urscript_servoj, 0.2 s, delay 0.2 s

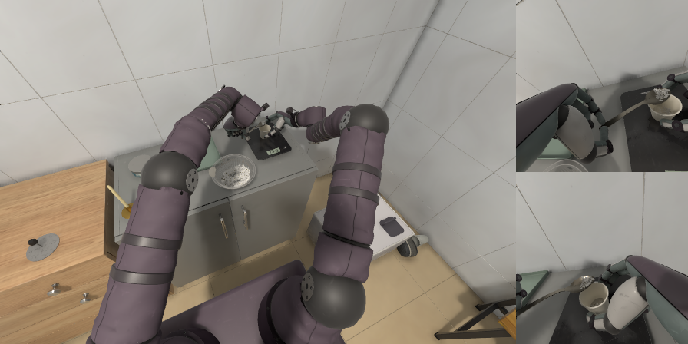R joints 29 45 -4 84 -104 -39 112, 740 -368 46, 18 72 -67, 97 -24 0, 40, tips 15 11 140, 24 67 141, 6 66 140, -9 33 67, -22 32 60. L joints -39 71 -11 45 142 -50 -104, 702 -246 79, 6 -20 -98, -94 -34 1, 0, tips 17 -31 121, 18 -50 122, 7 -36 69, -9 -35 60, -22 -34 54. Torso joints 453. Camera 45 -33 692, 58 -25 -77, -39 -92 0
servoj([0.5113, 0.7927, -0.0688, 1.4736, -1.8228, -0.6749, 1.9593]) # right
rq_move(165) # right
set_thumb([0.015, 0.011, 0.140]) # right
set_index([0.024, 0.067, 0.141]) # right
set_middle([0.006, 0.066, 0.140]) # right
set_ring([-0.009, 0.033, 0.067]) # right
set_little([-0.022, 0.032, 0.060]) # right
servoj([-0.6826, 1.2328, -0.1863, 0.7819, 2.4725, -0.8766, -1.8182]) # left
rq_move(255) # left
set_thumb([0.017, -0.031, 0.121]) # left
set_index([0.018, -0.050, 0.122]) # left
set_middle([0.007, -0.036, 0.069]) # left
set_ring([-0.009, -0.035, 0.060]) # left
set_little([-0.022, -0.034, 0.054]) # left
set_torso([0.453])

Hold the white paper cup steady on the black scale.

servoj([0.5115, 0.7936, -0.0692, 1.4725, -1.8236, -0.6763, 1.9602]) # right
rq_move(171) # right
set_thumb([0.015, 0.014, 0.139]) # right
set_index([0.024, 0.066, 0.140]) # right
set_ring([-0.009, 0.033, 0.068]) # right
servoj([-0.6833, 1.2422, -0.1875, 0.7672, 2.4710, -0.8734, -1.8140]) # left
set_thumb([0.017, -0.033, 0.120]) # left
set_index([0.018, -0.046, 0.120]) # left
